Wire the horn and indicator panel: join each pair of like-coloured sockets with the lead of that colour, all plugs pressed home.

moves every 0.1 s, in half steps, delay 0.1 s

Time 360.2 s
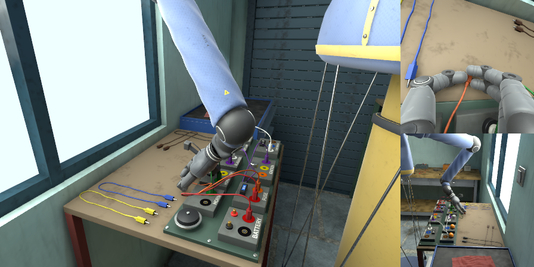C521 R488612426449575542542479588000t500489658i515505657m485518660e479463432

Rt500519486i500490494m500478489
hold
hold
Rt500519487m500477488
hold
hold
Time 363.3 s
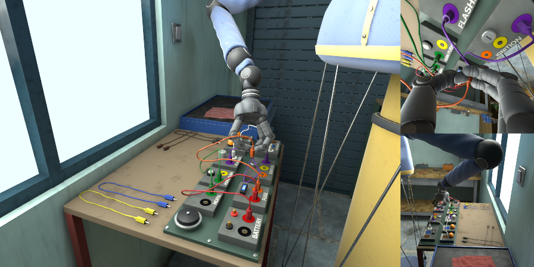C521 R542586429493583445599511504000t500491659i515501657m485519662e525465573

R540522501485522509500e579556536
R540532501487518510500e559558517
R538536502487516510500e541556503
R525528502492510506500e529538502
R512518501497504503500e528520507
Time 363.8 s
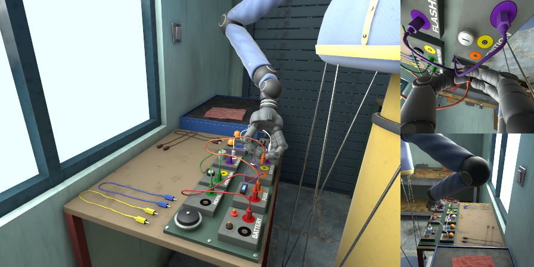C521 R552592429477574437597517485000t500491659i515501657m485519662e540480578

R506510499t500518486i500491494m500477488e525510511
R504504498t500515489i500494496m500480490e523504511
Rt500512492i500496498m500483492
Rt500510493i500498498m500485493
hold
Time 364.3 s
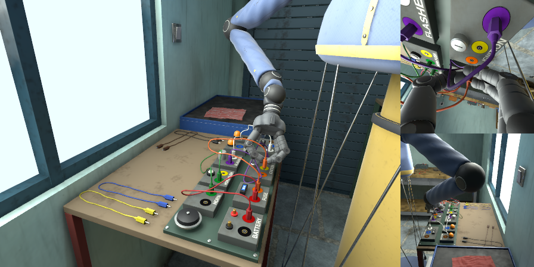C521 R553595429475573437597518483000t500491659i515501657m485518662e545484579

hold
R502502499497502499500
R500506500493504499500e529502515
R498508501489506501500e543508522
R501508502491504500500t500511492i500496498m500484493e536506516
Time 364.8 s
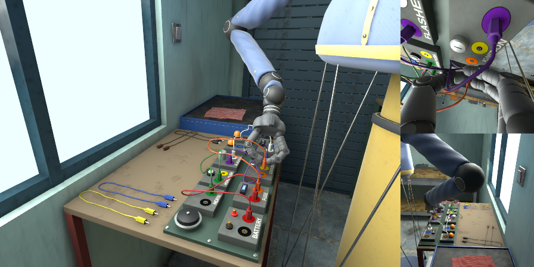C521 R553597429474571435596517480000t500491659i515502657m485518662e550486581

R502508499t500510493i500497498m500485493e525504511
R501508497e519504509
R499506498e519502509
hold
R504500498
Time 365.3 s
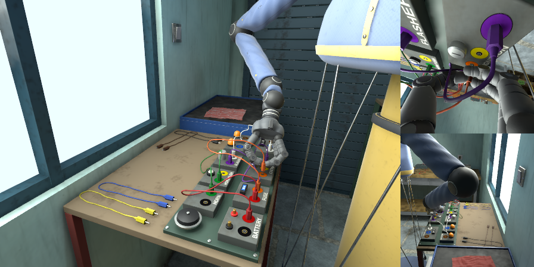C521 R553599429473569433596516478000t500491659i515502657m485518662e555488583

R504502498
R502502499
R502502499
R501504497t500512491i500495497m500483492
R503504497t500510493i500497498m500485493
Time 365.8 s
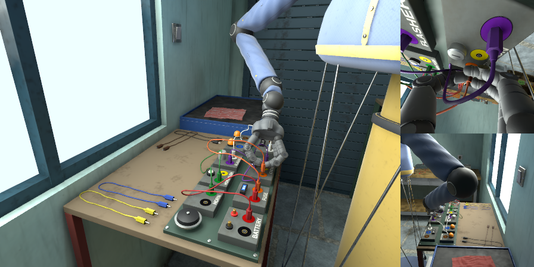C521 R553600429473569433596516478000t500491659i515502657m485518662e554489582

R504506498t500512491i500495497m500483492
R502498499t500515490i500493496m500481491
Rt500517488i500492495m500480490
hold
hold
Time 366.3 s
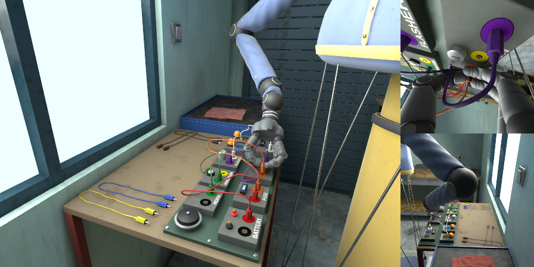C521 R553600429473569433596516478000t500491659i515501658m485518662e555489582

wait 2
Rt500516488i500493495
R504500498t500513491i500496497m500483492
R505502497t500511493i500497498m500485493
R505504497
R504506498503500501500t500513491i500495497m500483492
R504506498504500500500t500516489i500493496m500481491
